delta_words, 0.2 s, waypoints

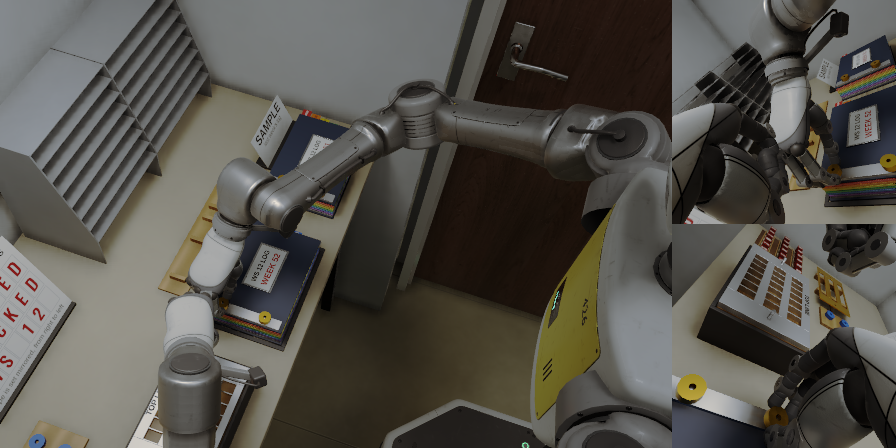R -121 1062 562, 1 100 2, -53 2 -84, 12, tips 16 37 134, 26 66 135, 7 64 135, -11 46 61. L -135 967 459, -5 96 26, 20 27 -94, 0, tips 25 -69 94, 24 -58 110, 6 -43 69, -11 -41 63. Base. Camera 1128, 6 82 57, 100 -8 0

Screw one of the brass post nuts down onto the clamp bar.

R up 1 near 2 cw 28 tipleft 1 close 12t501519493i498489496m499490496r500501499 L right 0 tipaway 0t499504508i499508465m500500501r500500500 B501500500
